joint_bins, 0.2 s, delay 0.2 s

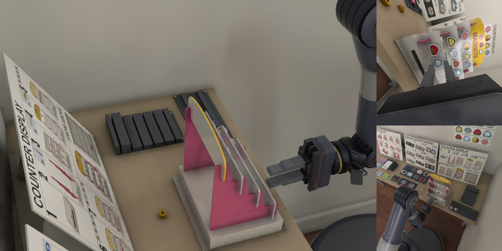R joints -6 68 123 -2 -95 -91, 513 53 67, 99 13 -9, 9 2 100, 25. Torso joints 495. Base. Camera 827 705 788, -15 -75 -65, -98 18 3

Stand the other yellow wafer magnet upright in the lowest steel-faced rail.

135 100 136 128 175 120 59 128 128 128 128
